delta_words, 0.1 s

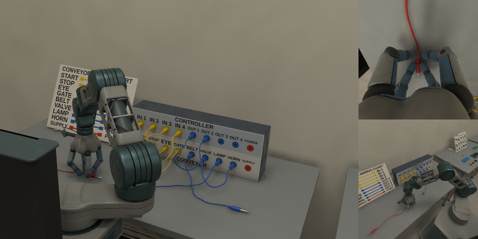R -314 804 1394, -1 100 0, 94 0 35, 25, tips 0 -26 157, 26 0 157, 0 19 159, -19 0 159. Base. Camera 1625, 2 38 92, 100 -5 0

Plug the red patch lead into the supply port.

R up 2 tipaway 0 close 15t500500500i500500500m500486493r514500493 B500500500
